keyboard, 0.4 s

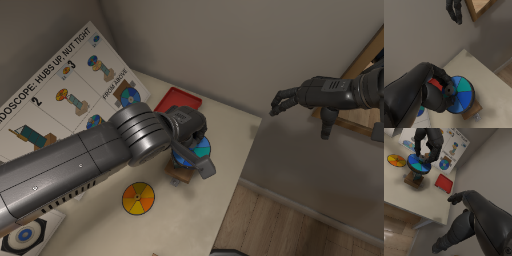R 235 446 264, 0 100 0, -83 0 56, 96, tips 15 -12 123, 23 106 124, 6 106 125, -10 41 66, -22 39 60. L -7 487 232, 0 100 0, -55 0 -84, 18, tips 14 -30 124, 24 -63 125, 7 -63 125, -10 -41 57, -22 -41 52. Base. Camera 691, -1 87 49, 100 1 0

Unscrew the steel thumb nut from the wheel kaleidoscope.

L> d1 s1 q36 x15 thumb 1 -1 0 ring 0 -1 -1
